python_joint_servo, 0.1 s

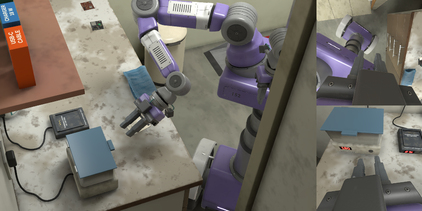R joints 84 68 67 135 19 -82 -84, 441 -406 936, 65 -52 -55, -56 -82 12, 27. L joints -25 17 21 129 -24 52 89, 262 -13 1074, -1 -2 -100, 43 -90 1, 27. Torso joints 271. Camera 1368 25 2164, -64 -23 -74, -37 93 4
right.servo_j([1.466, 1.179, 1.172, 2.355, 0.340, -1.426, -1.472])
right.gripper.move(0.027)
left.servo_j([-0.438, 0.294, 0.359, 2.254, -0.420, 0.905, 1.551])
left.gripper.move(0.027)
torso.move(0.271)

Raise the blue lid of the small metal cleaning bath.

right.servo_j([1.327, 1.290, 1.139, 2.269, 0.252, -1.597, -1.373])
left.servo_j([-0.426, 0.261, 0.356, 2.266, -0.420, 0.928, 1.524])
torso.move(0.269)
